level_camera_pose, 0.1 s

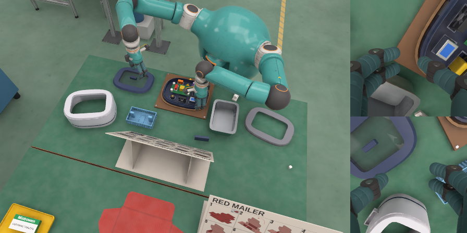R -183 927 821, 0 100 0, 66 0 -75, 51, tips 0 -35 146, 12 34 147, -12 34 147. L 113 991 676, -4 100 -2, -23 1 97, 21, tips 0 20 146, 12 -19 146, -12 -18 146. Base. Camera 1100, 0 86 52, 100 0 0
R454732455500600500566500425051t500500500i500500500m500500500 L528748419496600498477501597021t500500500i500500500m500500500 B500500500

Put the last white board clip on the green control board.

L528748419496600498477501597022 B491472551
